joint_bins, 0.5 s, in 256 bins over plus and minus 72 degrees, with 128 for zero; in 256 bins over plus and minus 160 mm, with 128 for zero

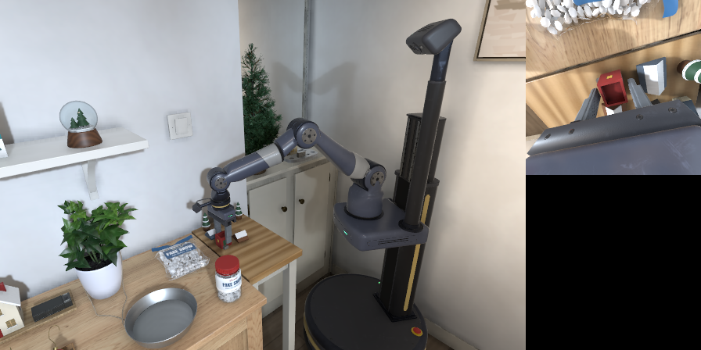R joints -11 61 46 1 73 -22, 665 117 38, 0 1 -100, 53 -85 -1, 53. Torso joints 447. Base. Camera 667 1070 648, -15 -92 -37, -99 17 -2

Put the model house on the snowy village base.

128 128 127 128 128 128 33 128 128 128 128
